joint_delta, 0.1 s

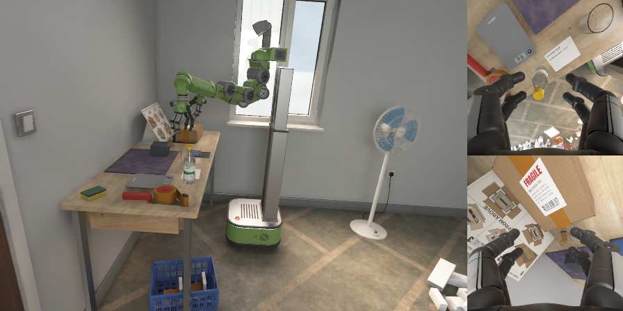R joints -8 -26 78 67 34 -107 -101, 568 -122 240, 49 7 -87, -71 61 -35, 80, tips 18 -48 147, 18 48 147, -18 48 147, -18 -48 147. L joints 46 46 46 15 50 -135 59, 494 628 290, 0 0 -100, -57 -82 0, 64, tips 18 40 146, 18 -40 146, -18 -40 147, -18 40 147. Torso joints 788. Base. Camera 223 2071 657, -1 -95 -33, -100 -1 6

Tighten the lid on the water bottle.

R506498500501505501495501t500500500i500500500m500500500r500500500 L497491514500502494506501t500500500i500500500m500500500r500500500 B500515500
